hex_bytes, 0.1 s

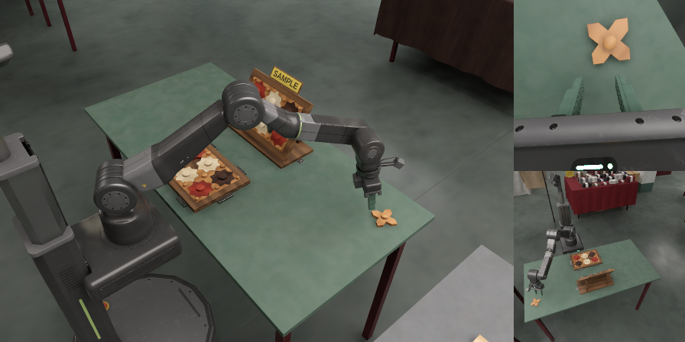R 350 989 950, 19 98 1, 6 0 -100, 42. Base. Camera 1061, 0 67 74, 100 0 0

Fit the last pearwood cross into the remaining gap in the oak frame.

8C084A85E80081A8019ED800800800
